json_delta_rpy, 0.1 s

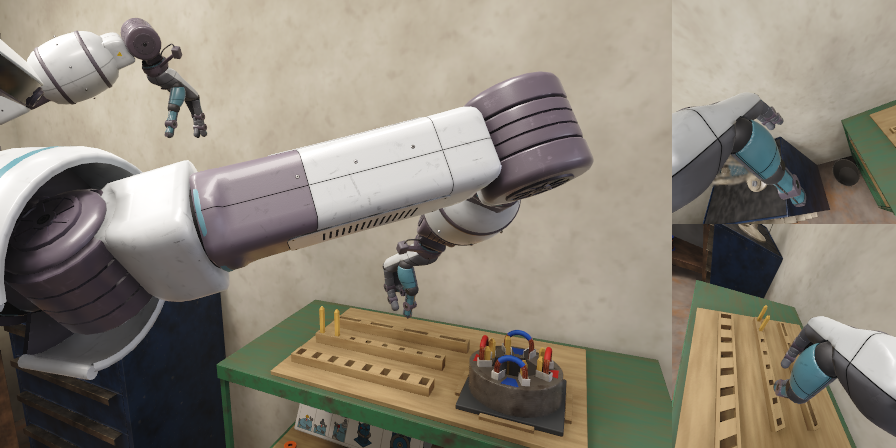R 692 -431 169, 2 0 -100, 72 70 1, 12, tips 21 35 153, 23 81 155, 8 54 93. L 772 180 592, 0 0 -100, -100 0 0, 119, tips 21 14 152, 30 -130 154, 6 -130 154. Base. Camera -310 -596 582, 93 30 -20, 30 -95 -3

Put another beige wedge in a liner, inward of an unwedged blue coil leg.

{"right": {"position": {"x": 11.4, "y": 26.6, "z": -1.6}, "rotation": {"roll": 0.2, "pitch": 0.5, "yaw": 4.1}}}
